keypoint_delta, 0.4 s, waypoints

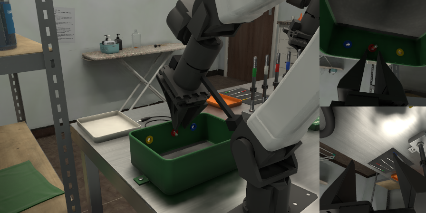R 461 194 984, -25 92 31, -17 27 -95, 75. L 36 245 600, -33 82 48, -85 -3 -53, 21. Camera 313, -1 32 95, 100 3 0

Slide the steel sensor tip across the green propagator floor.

R500500500 L495517501503499505495498501
